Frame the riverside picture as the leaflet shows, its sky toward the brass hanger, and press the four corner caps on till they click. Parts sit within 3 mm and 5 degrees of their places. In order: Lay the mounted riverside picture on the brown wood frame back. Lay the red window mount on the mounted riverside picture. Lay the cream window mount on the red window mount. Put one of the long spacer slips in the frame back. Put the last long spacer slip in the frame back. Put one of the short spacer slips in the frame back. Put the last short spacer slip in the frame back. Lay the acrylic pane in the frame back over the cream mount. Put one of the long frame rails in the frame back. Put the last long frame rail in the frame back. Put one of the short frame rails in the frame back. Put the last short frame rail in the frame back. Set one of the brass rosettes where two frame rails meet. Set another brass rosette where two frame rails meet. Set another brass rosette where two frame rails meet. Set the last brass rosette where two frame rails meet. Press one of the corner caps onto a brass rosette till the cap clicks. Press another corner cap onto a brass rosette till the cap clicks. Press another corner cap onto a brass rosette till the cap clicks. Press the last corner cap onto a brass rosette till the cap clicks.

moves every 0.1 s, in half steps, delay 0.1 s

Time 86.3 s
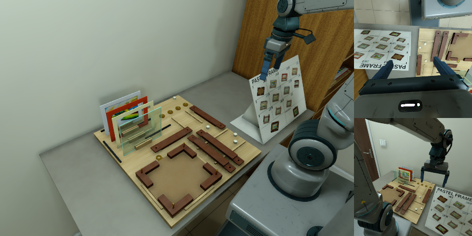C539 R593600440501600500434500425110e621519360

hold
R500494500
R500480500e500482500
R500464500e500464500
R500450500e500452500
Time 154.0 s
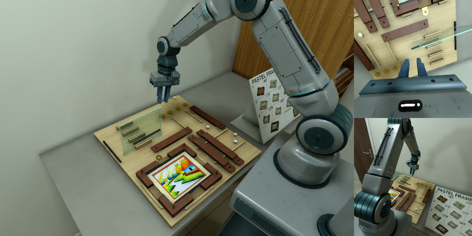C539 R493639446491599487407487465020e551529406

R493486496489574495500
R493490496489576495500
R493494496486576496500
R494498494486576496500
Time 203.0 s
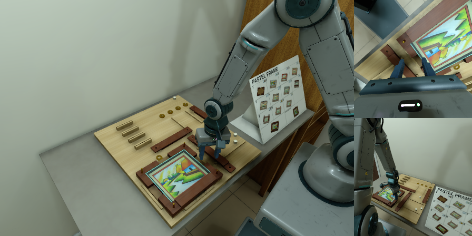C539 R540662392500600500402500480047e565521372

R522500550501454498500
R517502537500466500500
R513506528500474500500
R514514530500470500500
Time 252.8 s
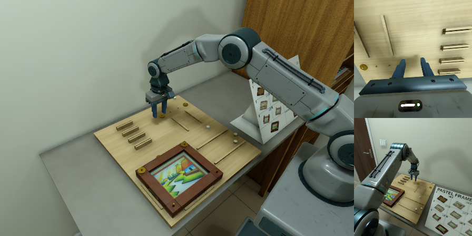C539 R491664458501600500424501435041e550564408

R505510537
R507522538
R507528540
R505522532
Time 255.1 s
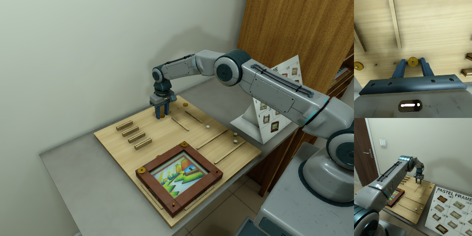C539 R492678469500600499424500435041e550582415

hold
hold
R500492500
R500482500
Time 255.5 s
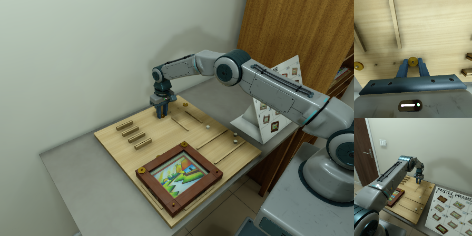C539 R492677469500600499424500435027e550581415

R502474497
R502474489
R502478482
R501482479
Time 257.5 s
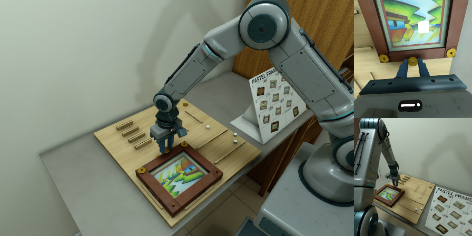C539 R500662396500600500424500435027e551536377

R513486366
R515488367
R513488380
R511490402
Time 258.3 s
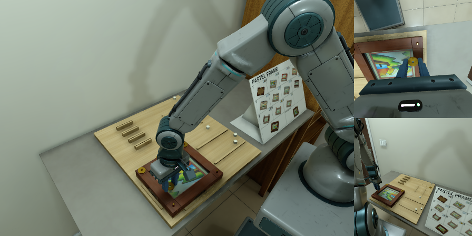C539 R504659355501600500424501435027e553528351

R504522457
R504518472
R502512489
hold
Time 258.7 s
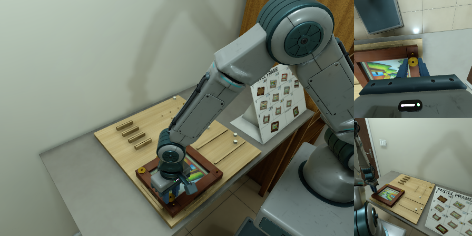C539 R505662349501600500424501435027e551529348

hold
hold
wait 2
R507502493500498500500
R513504487
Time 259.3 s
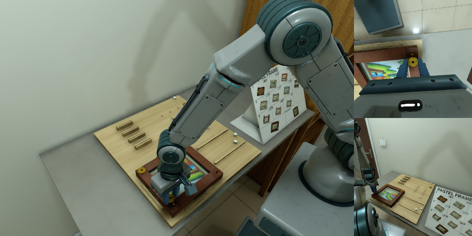C539 R505663349501600500424501435027e551530348

R515506484
R510506488
R506506494
R503506499
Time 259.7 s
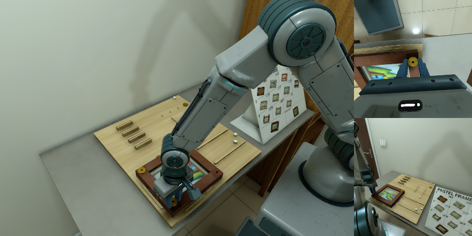C539 R507664346501600500424501435027e551530346

R500508500
R500510500
R500514500
R500518500
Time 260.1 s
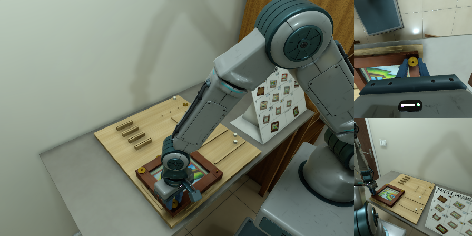C539 R508666346501600500424501435027e550531346

R500516500
R500510500
hold
hold
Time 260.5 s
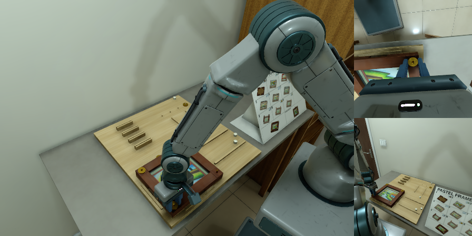C539 R507668346501600500424501435027e549532346

R502502501500500500514
hold
hold
hold
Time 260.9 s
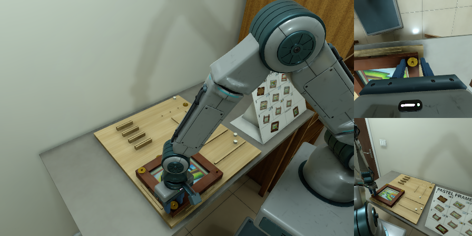C539 R507668346501600500425500434040e549532346

R501492503
R501478503
R501468506
R502470511
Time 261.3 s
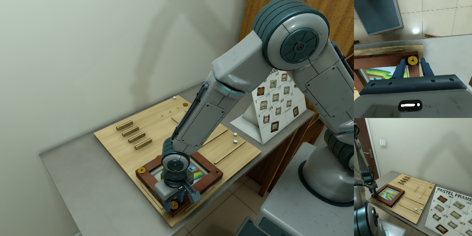C539 R508665347501600500424500434041e551530346

R504476524
R504474538
R503478543
R502484537
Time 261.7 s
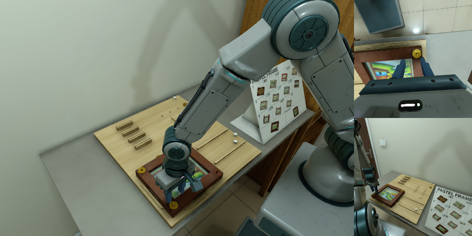C539 R508660352501600500424500435041e553527349

R503496540
R507500559
R509504589
R513504616
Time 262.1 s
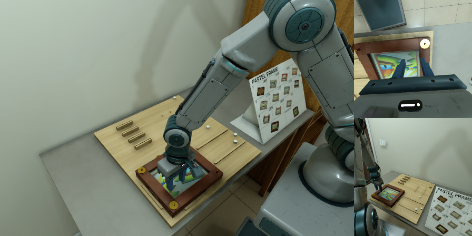C539 R509659362501600500424500434041e555526354

R512506632
R513504637502500501500
R513504637
R515504636
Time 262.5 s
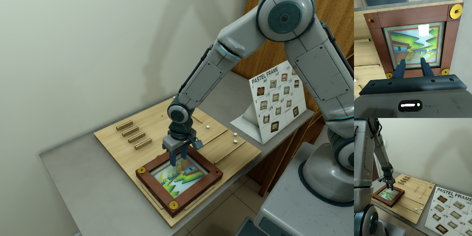C539 R512660388501600500424500434041e556528369

R513506637
R513506637
R515504636
R513504635
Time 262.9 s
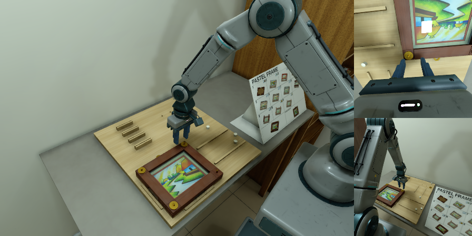C539 R514662416501600500425500434041e558532385

R513504635
R514506636
R515504636
R514504636
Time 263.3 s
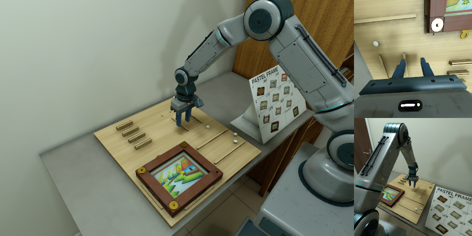C539 R517663443501600499425500434041e561539400

R513504635
R515506636
R513506627
R511504615
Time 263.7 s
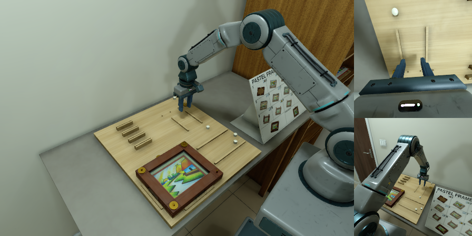C539 R520664470501600499424500434041e564551414

R507502588
R505502558
R503510540
R504520541
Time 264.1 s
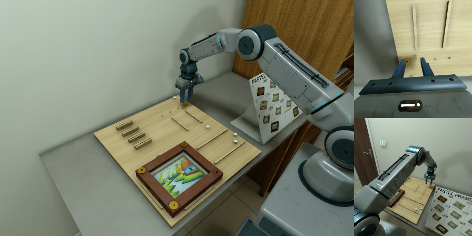C539 R521665487501600499424500435041e566566424

R504526541
R503522533
R501520520
R501524513
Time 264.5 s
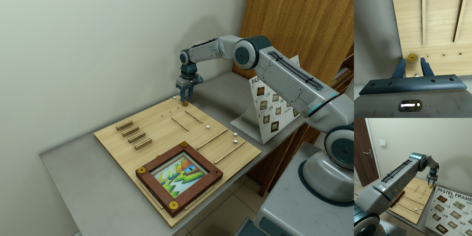C539 R522669494501600500424500435041e567574427

R500526507
hold
hold
hold
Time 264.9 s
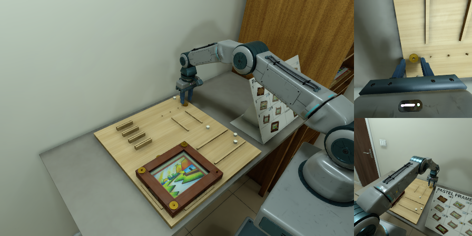C539 R522673495501600500424500435041e567579428

hold
hold
R499510497
R499520497500498500500
R499526497
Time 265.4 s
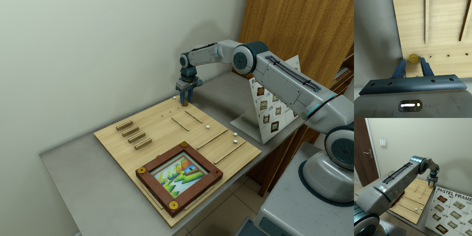C539 R522674495501600500424500435041e566579428

R498522499
hold
R501506498
hold
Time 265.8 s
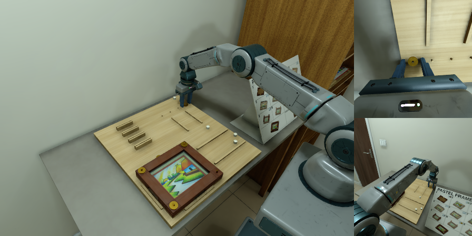C539 R521677494501600500425500434041e566582429

hold
hold
R500500500500500500460
hold
hold
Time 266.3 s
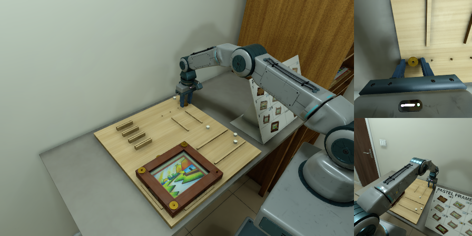C539 R522677494500600500425500434032e566581429

hold
R500498500
R500488500
R500476500
R502474494
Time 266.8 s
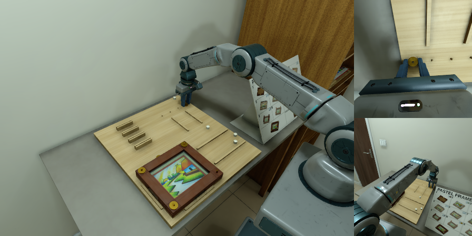C539 R522676495500600500425500434027e566580428

R501478487
R503480481
R504482479
R506480473
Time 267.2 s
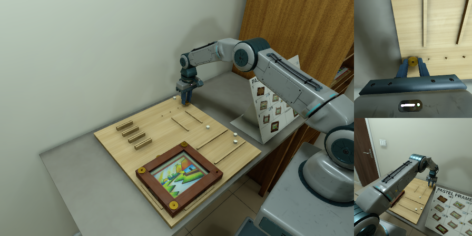C539 R522672492500600500425500434027e567573427

R507478467
R507482467
R507490467
R509494449
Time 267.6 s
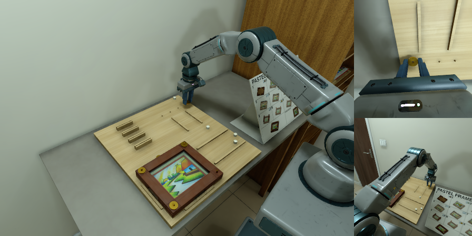C539 R523668486500600500425500434027e567565424

R514490423
R520486396
R523486379498502499500
R525488373
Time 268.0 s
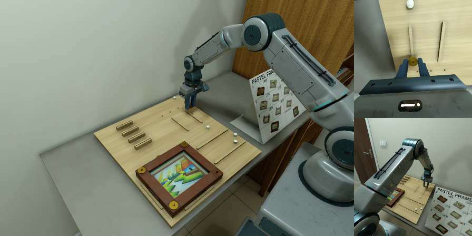C539 R526666472500600500425500434027e567552418

R526486372
R526486372
R524486370
R526488369
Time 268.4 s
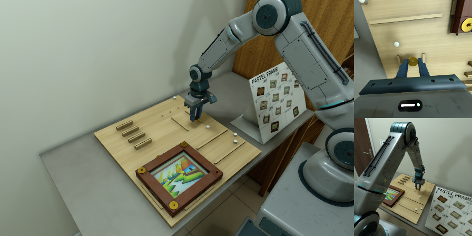C539 R532663443500600500424500434027e568534402

R526486372
R526486372
R526486372
R523488372
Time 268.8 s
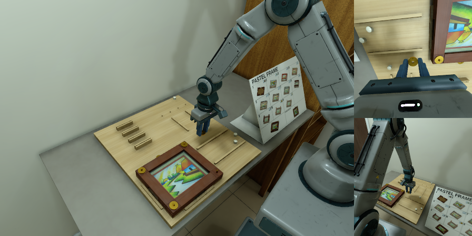C539 R537661417501600500425500434027e570524388

R523488379
R518490402
R515492426
R510498452
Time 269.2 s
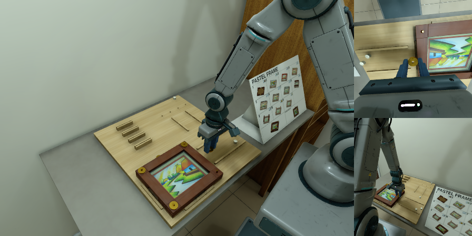C539 R541659396501600500425500434027e570519378

R507506464
R507516464
R508522458
R505520467
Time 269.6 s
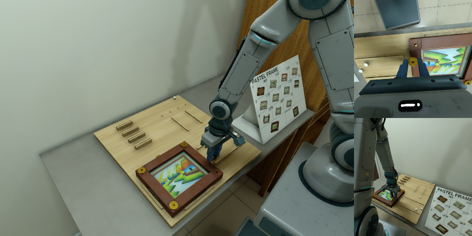C539 R543659387501600499425500434027e569518373

R502516482
R502508494
hold
hold
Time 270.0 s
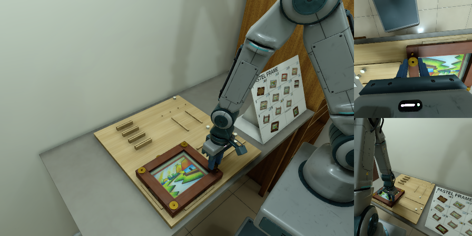C539 R544663383501600499424500434027e566520372

hold
R499500502
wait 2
R507502493
R514504485
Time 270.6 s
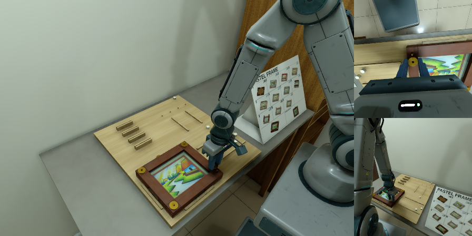C539 R544663383501600499425500434027e566520372

R515506484
R511506486500502500500
R506508494
R504508498
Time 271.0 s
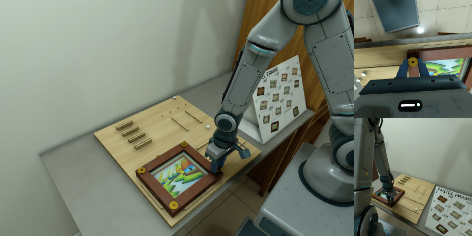C539 R546664380501600500424500435027e566520371

R502508501
R500510500
R500514500
R500518500
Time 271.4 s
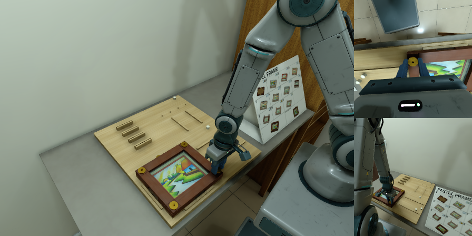C539 R547665380501600499424500435027e565521372

R500514500
R500510500
hold
hold
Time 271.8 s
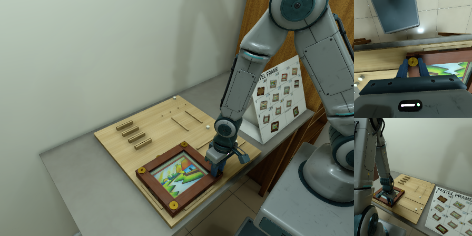C539 R547668380501600499424500435027e562523373

R500502500500500500510
R500502500500500500508
R500498500
R501486503
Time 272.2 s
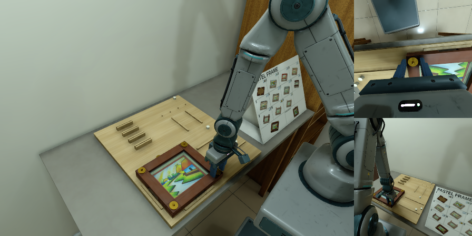C539 R546668380501600499424500435035e562523373

R501472503
R505470508
R508474513
R514476526
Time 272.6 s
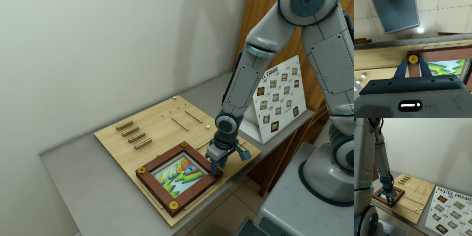C539 R547664381501600500424500435035e567519372

R519474536
R519482536
R515490531
R519498544
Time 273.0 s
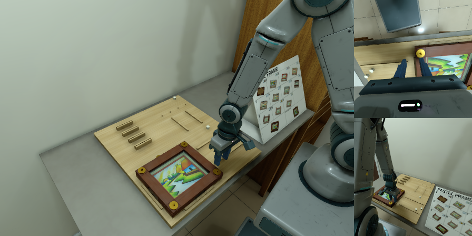C539 R550660387501600499424500435035e573517375

R532502564
R549504594
R557506611
R562506621
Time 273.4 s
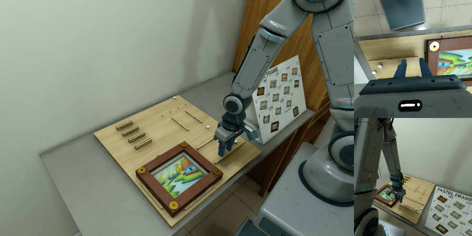C539 R556660398501600499424500435035e577517383

R561506618
R558504609
R550506592
R534504565
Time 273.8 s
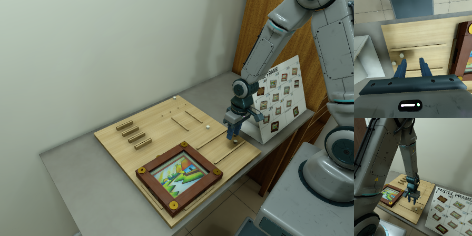C539 R568661422501600499424500435035e587520398

R521506542
R516514534
R518524538
R517524533
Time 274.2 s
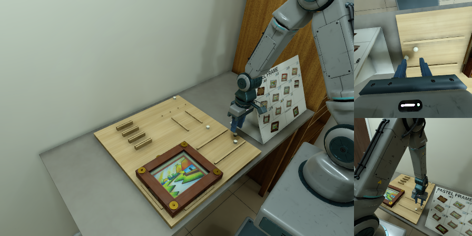C539 R573662433500600499424500435035e591523404

R511520524
R507522512
R503526509
R502520504
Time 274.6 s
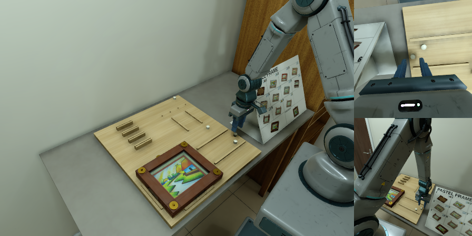C539 R576667438501600499424500435035e592527410

hold
R501500498
hold
hold
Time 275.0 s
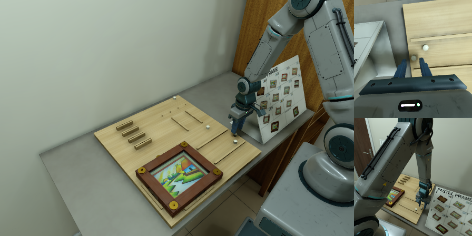C539 R576670438501600499424500435035e591529412

R499506497502498501494
R499514494
R499524494
R499528497
R498526499
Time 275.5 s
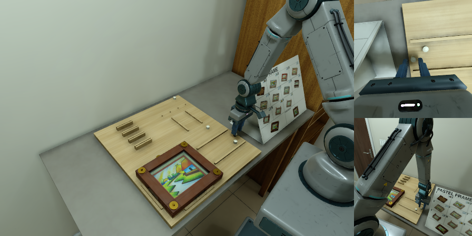C539 R576673437500600500425500434029e589532414

R500520500
R500510500
hold
hold
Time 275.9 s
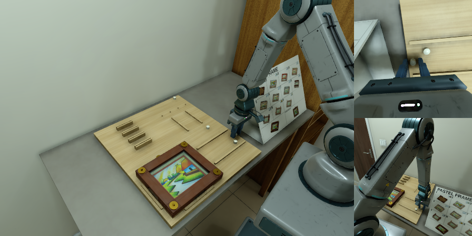C539 R576676437500600500425500434029e588534415

hold
hold
R500500500500500500471
hold
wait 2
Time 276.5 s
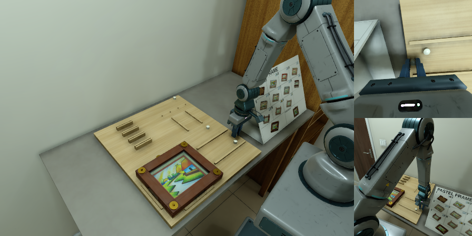C539 R576676437500600500425500434015e588534415

R500492500
R499478497
R497470493
R493474488
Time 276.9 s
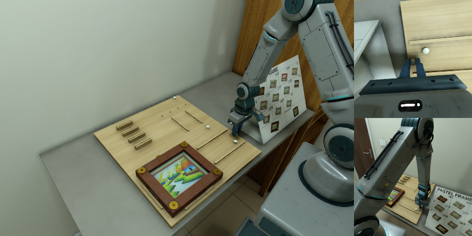C539 R576673437500600500425500434015e589531413

R487476480
R481470466
R480468461
R483478467
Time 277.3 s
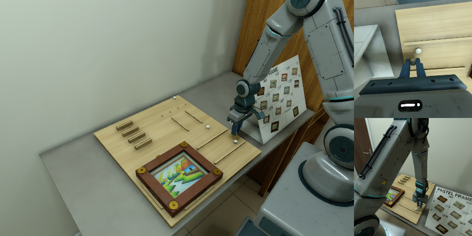C539 R573668432500600500425500434015e589527409

R479488463
R467488445
R450482415
R440476394
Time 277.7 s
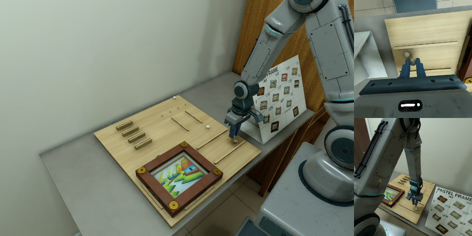C539 R566664420500600500425500434015e583522398

R435476384
R434474381
R438478390497500501500
R448482407
